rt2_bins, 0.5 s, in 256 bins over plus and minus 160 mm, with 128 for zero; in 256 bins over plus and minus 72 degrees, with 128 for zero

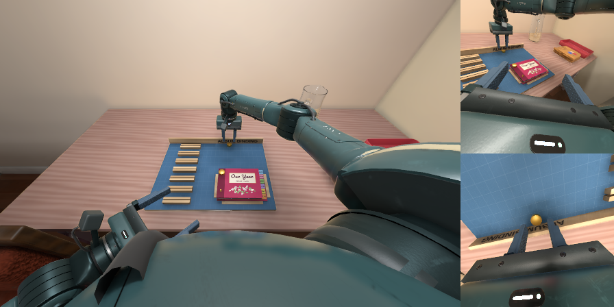R 620 -290 830, 1 1 -100, 47 88 1, 40. L 295 3 983, 32 -93 -20, -95 -33 1, 110. Base. Head -27 46. Camera 101 -36 1332, 62 -31 -72, -45 -89 0

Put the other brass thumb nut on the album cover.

0 128 128 126 128 128 128 162 128 128 128 128 128 128 0 128 128 128 128 128
